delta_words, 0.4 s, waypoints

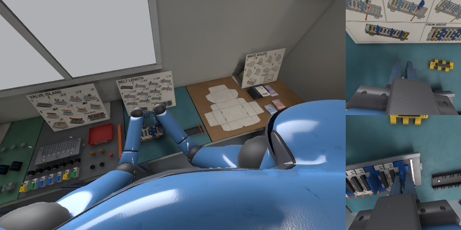R -78 773 373, 0 100 -1, 96 1 28, 13. L -216 768 478, -4 87 50, 100 0 7, 15. Base. Camera 848, 0 85 53, 100 0 0

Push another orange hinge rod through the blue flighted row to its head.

R right 35 up 33 near 3 L right 0
